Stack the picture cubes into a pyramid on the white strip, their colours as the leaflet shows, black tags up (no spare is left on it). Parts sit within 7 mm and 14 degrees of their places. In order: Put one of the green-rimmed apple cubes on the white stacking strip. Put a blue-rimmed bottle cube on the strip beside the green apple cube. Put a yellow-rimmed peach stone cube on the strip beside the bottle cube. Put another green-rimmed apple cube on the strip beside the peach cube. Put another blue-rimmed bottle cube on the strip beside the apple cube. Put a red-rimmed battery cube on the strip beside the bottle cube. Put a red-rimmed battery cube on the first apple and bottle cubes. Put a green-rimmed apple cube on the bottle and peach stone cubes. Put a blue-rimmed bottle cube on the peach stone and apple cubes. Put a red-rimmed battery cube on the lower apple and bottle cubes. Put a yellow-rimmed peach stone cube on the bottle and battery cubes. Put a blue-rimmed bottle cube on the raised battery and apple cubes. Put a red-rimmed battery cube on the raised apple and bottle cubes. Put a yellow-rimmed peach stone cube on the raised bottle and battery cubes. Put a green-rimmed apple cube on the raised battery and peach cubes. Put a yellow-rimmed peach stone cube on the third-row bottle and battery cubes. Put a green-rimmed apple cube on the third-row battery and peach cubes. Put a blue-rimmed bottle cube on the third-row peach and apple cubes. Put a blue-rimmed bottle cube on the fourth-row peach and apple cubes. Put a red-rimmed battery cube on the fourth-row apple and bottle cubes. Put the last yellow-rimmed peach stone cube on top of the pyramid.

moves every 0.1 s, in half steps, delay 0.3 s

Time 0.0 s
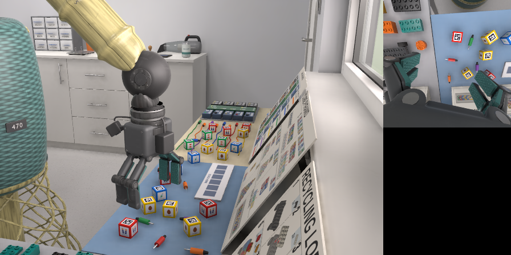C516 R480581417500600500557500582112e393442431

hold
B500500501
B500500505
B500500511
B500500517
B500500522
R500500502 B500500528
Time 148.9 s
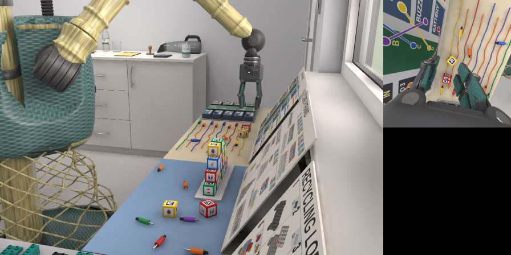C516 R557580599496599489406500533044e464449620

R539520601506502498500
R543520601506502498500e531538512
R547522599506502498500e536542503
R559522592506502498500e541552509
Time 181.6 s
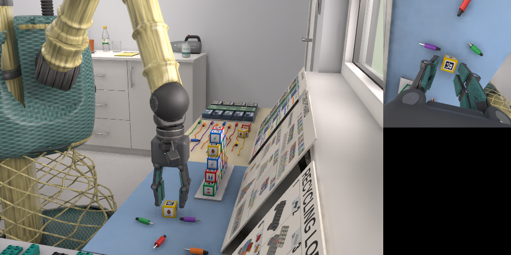C516 R488603454500600500401500517044e451445511

R500496502500500500477
hold
R498498500
R498500498
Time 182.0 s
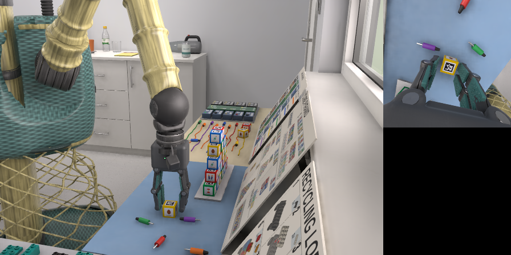C516 R488605454500600500401500517044e452446510

hold
hold
R500482502500502500490
R502460506
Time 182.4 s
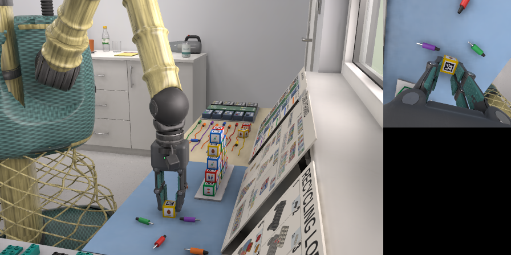C516 R488604454500600500401500517029e452446509

R511432519e485464549
R520412535e487454571
R532408552500502500500e490456583
R539416565500504500500e496462584
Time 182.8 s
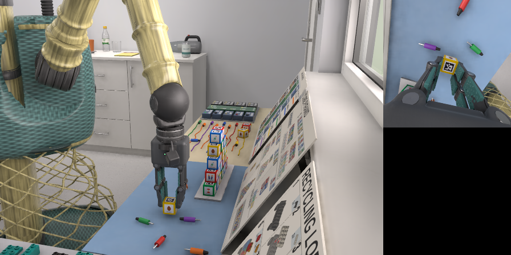C516 R488601454500600500402500518029e450444512

R545430571500504500500e502470582
R553438572502504500500e502474580
R553440574502504500500
R552436577500504500500
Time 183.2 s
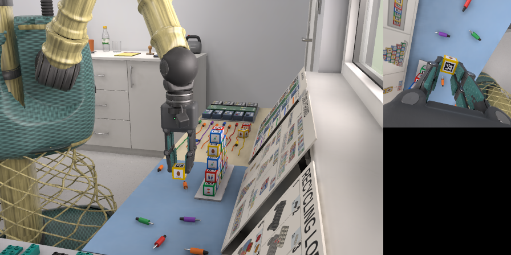C516 R495582465500600499402500520029e448434530

R552434581
R552438579502504500500e498488578
R549450571e501492568
R540466561502502500500
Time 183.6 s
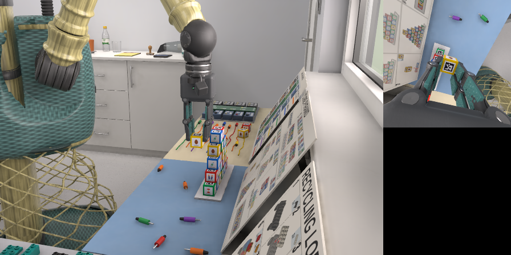C516 R506568481500600499403500523029e448429549

R527492538502502500500
R513512517
R506516506
hold
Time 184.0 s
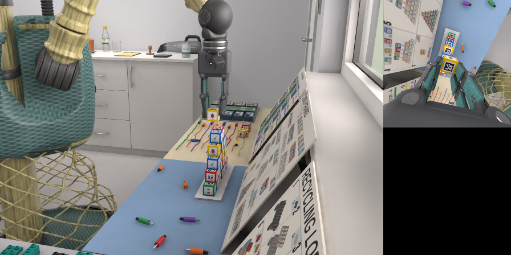C516 R517557496500600499403500525029e448427564

R498498502
hold
hold
R498500498
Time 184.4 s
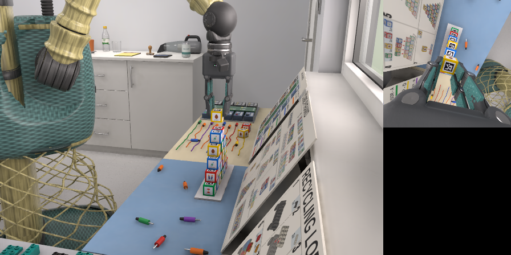C516 R519559499500600500403500525029e449427564

hold
R498500498
R498500498
hold
